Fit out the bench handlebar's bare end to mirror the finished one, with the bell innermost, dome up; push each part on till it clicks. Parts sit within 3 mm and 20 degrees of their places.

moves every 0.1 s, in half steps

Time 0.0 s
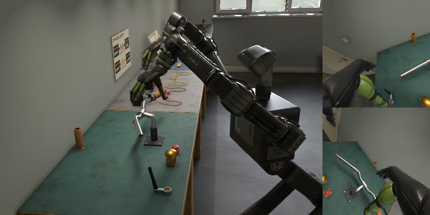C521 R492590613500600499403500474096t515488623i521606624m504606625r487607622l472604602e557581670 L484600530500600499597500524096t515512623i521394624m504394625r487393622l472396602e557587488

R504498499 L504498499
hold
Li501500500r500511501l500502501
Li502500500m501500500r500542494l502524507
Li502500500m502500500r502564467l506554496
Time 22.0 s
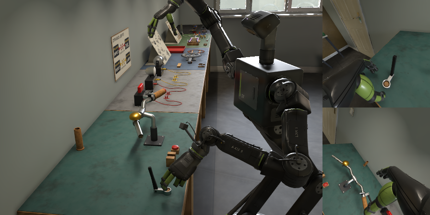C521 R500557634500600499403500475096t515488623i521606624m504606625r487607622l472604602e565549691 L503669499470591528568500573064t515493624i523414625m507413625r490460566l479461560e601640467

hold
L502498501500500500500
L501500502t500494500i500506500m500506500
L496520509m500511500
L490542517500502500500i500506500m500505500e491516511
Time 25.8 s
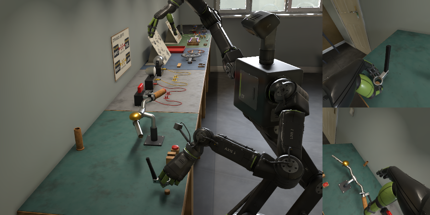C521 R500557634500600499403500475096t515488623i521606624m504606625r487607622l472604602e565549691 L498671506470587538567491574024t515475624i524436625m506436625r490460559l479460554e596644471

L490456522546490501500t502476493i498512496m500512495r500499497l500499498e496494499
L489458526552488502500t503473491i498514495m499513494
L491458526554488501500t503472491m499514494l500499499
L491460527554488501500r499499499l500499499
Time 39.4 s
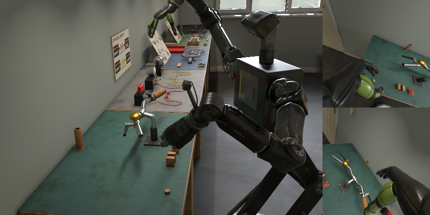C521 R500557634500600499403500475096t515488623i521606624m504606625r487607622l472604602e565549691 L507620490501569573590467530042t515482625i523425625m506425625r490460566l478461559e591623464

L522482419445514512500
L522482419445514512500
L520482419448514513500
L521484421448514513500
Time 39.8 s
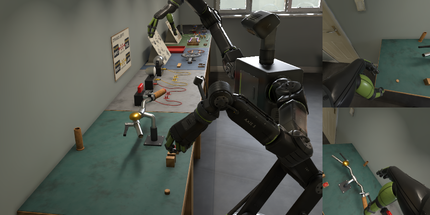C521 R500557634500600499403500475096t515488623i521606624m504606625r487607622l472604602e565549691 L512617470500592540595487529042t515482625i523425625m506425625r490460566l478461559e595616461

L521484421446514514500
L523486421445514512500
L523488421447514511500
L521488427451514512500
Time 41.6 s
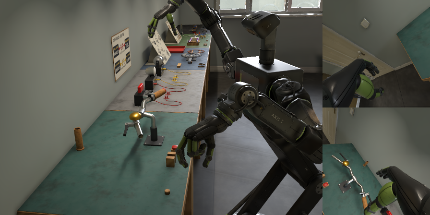C521 R500557634500600499403500475096t515488623i521606624m504606625r487607622l472604602e565549691 L518613440487597478598515510042t515482625i523425625m506425625r490460566l478461559e610612457

B500500498
B500502492
B501505484
B502509476
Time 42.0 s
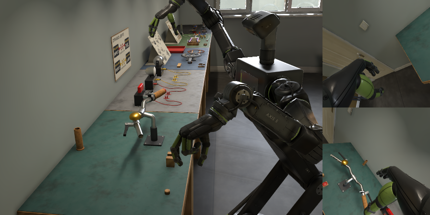C521 R502557636500600499402500478096t515488623i521606624m504606625r487607622l472604602e567549691 L513613443486597479599515507042t515482625i523425625m506425625r490460566l478461559e607612456

B503512468
B503514460
B504516453
B504519446
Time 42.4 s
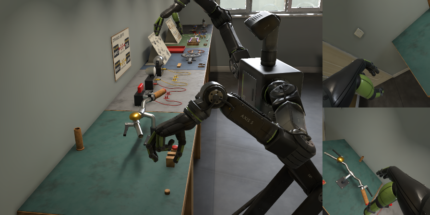C521 R508557643500600499400500491096t515488623i521606624m504606625r487607622l472604602e579549690 L495613450484597481599515495042t515482625i523425625m506425625r490460566l478461559e591612452

B505521440
B505522435
B506524430
B507526425
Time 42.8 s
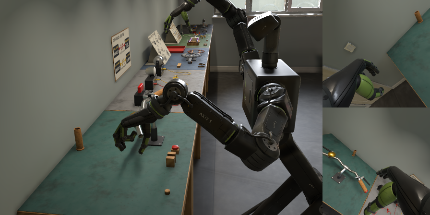C521 R519557653500600499400500508096t515488623i521606624m504606625r487607622l472604602e599549686 L473613464481597484596515478042t515482625i523425625m506425625r490460566l478461559e565612450

B508527421
B507528419
B507528418
B508528417
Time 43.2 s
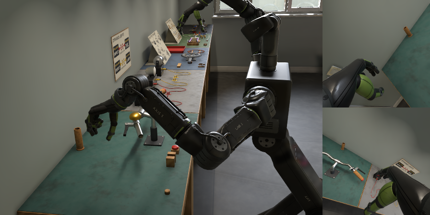C521 R535557662500600499405500532096t515488623i521606624m504606625r487607622l472604602e621549675 L445614490478597489588515455042t515482625i523425625m506425625r490460566l478461559e532612454

B508529417
B507529417
B507528419
B507527422
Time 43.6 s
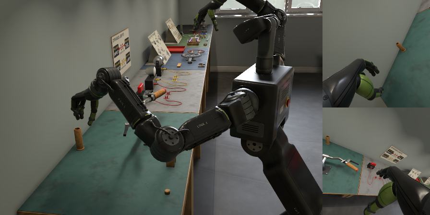C521 R555557667500600499416500554096t515488623i521606624m504606625r487607622l472604602e641549658 L425614522476597495575515435042t515482625i523425625m506425625r490460566l478461559e500612466

B507526425
B507524429
B506522433
B505521439
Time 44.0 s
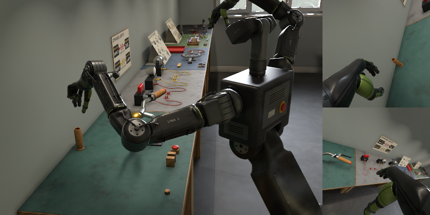C521 R573557667500600499431500572096t515488623i521606624m504606625r487607622l472604602e654549641 L413614558475597500557515419042t515482625i523425625m506425625r490460566l478461559e475612483

B504519445
B504517453
B503514460
B503511467
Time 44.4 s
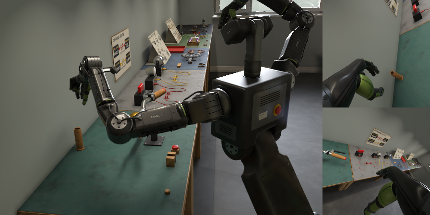C521 R584557665500600499442500581096t515488623i521606624m504606625r487607622l472604602e661549627 L410614578475597504546515412042t515482625i523425625m506425625r490460566l478461559e461612497

B502509474
B501506483
B500503491
hold
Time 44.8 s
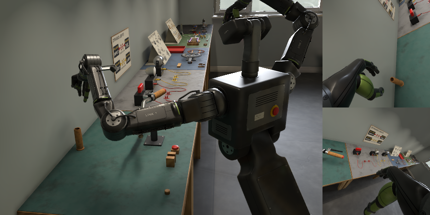C521 R588557664500600499445500584096t515488623i521606624m504606625r487607622l472604602e663549621 L410614585475597505541515410042t515482625i523425625m506425625r490460566l478461559e456612504

hold
hold
hold
L500500500t500501500i500499500m500499500
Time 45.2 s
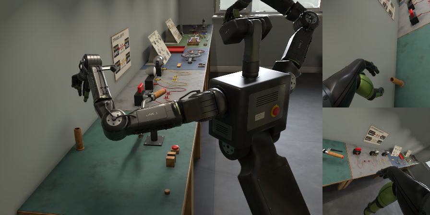C521 R588557664500600499445500584096t515488623i521606624m504606625r487607622l472604602e663549621 L410613585475597505542515410042t515482625i523425625m506425625r490460566l478461559e456612504

L493516506t500504500i500496500m500496500
L487534512500498500500
L479552521500496500500
L472564527
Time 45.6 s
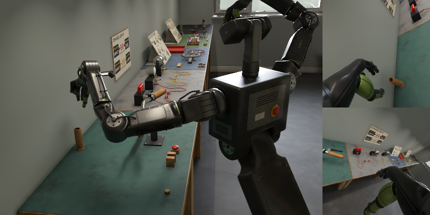C521 R588557664500600499445500584096t515488623i521606624m504606625r487607622l472604602e663549621 L406622589476597505543515411049t515485625i523421625m506421625r490460566l478461559e456614505

L469570530500496500500
L469570530501496502500
L467578530501496502500
L468582528501496502500
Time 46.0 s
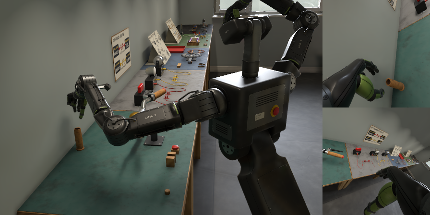C521 R588557664500600499445500584096t515488623i521606624m504606625r487607622l472604602e663549621 L399639595476597504545515412050t515485625i523421625m506421625r490460566l478461559e456620509

L477568521
L489546512
L497526503
L502516499
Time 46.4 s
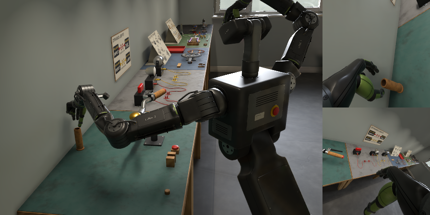C521 R588557664500600499445500584096t515488623i521606624m504606625r487607622l472604602e663549621 L396649598475597504546515412050t515485625i523421625m506421625r490460566l478461559e457624512

L504506499500498500500
hold
L502496499500500500500
hold
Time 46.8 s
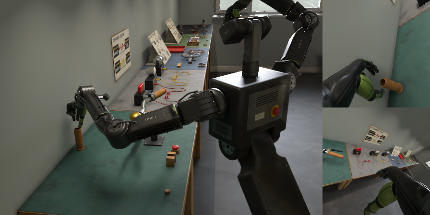C521 R588557664500600499445500584096t515488623i521606624m504606625r487607622l472604602e663549621 L396650598475597504546515413050t515485625i523421625m506421625r490460566l478461559e457625512

hold
hold
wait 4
L498520501
L494544502
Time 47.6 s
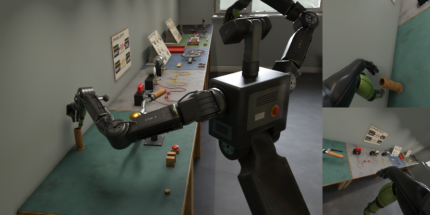C521 R588557664500600499445500584096t515488623i521606624m504606625r487607622l472604602e663549621 L396653598475597504546515413050t515485625i523421625m506421625r490460566l478461559e457625512

L494554500
L494546500
L496534499
L500524500
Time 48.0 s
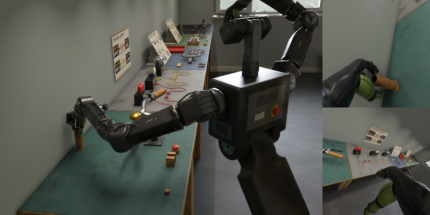C521 R588557664500600499445500584096t515488623i521606624m504606625r487607622l472604602e663549621 L394663598475597504546515413050t515485625i523421625m506421625r490460566l478461559e458629513

L502512499
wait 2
L502496499
Lt500494500i500505500m500505500
hold
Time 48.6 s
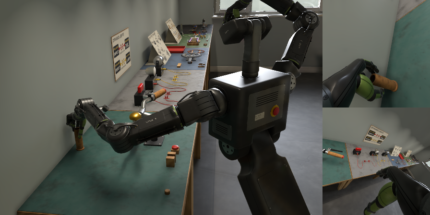C521 R588557664500600499445500584096t515488623i521606624m504606625r487607622l472604602e663549621 L394664598475597504546515413048t515484625i523422626m506422625r490460566l478461559e458629513

Lt500494500i500505500m500505500
Lt500495500i500505500m500505500
Lt500495500i500505500m500505500
Lt500496500i500505500m500505500
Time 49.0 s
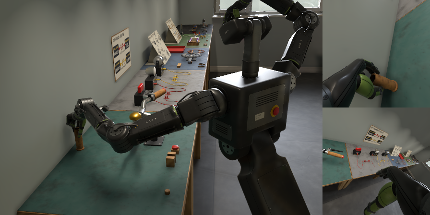C521 R588557664500600499445500584096t515488623i521606624m504606625r487607622l472604602e663549621 L394664598475597504546515413035t515478625i523428626m506428625r490460566l478461559e458629513

Lt500495500i500505500m500505500
Lt500499500i500506500m500505500
Li500501500m501500500
Lt501487497i499505499m500504499r500500499l501500499
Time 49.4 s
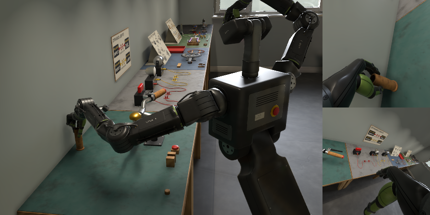C521 R588557664500600499445500584096t515488623i521606624m504606625r487607622l472604602e663549621 L394664598475597504546515413029t515477625i524433626m506433626r490460566l478461559e458629513

Lt502475493i499509497m500508497r500500497l501500497
Lt503469489i498514495m499513494
L504494499t503472490i498515495r500500497
L508476498t504472490i498517495m500514495r500500497l500500498
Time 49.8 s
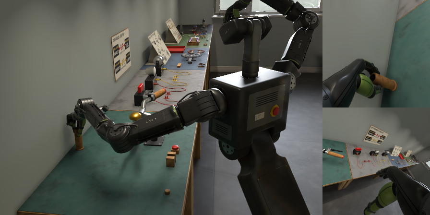C521 R588557664500600499445500584096t515488623i521606624m504606625r487607622l472604602e663549621 L394664598475597504546515413026t515473624i524432625m506433625r490460563l479461557e458629513

L512454497m500513496l501500498
L518438497503498497500r500500497l501499498
L527432494505492488500r500500497l500499498
L543428490507482475500e493472492
